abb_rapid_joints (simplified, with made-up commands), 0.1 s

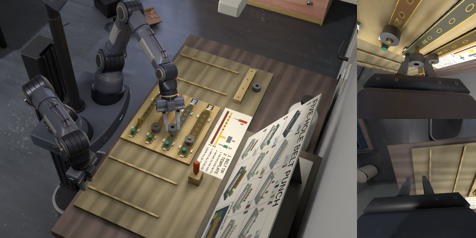R joints 4 10 -25 63 -14 98 -31, 385 -480 196, 0 0 -100, 0 100 0, 30. L joints -38 29 -10 90 5 41 -31, 509 -62 96, 33 -46 -82, 82 58 0, 37. Torso joints 583. Base. Camera 1013 -1100 1524, -27 58 -77, 91 42 1
T_ROB_R: MoveAbsJ [4.1,10.2,-24.6,62.5,-13.6,98.4,-31.1], v10, fine, tool0;
T_ROB_R: g_MoveTo 29.9;
T_ROB_L: MoveAbsJ [-38.1,28.7,-10.0,89.8,4.5,40.7,-31.1], v10, fine, tool0;
T_ROB_L: g_MoveTo 36.8;
Set_torso [582.6];
Set_base [0.0,0.0,0.0];

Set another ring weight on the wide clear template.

T_ROB_L: MoveAbsJ [-37.0,29.8,-9.5,91.8,5.0,37.5,-32.1], v150, fine, tool0;
T_ROB_L: g_MoveTo 33.5;
Set_base [-0.2,0.2,0.0];
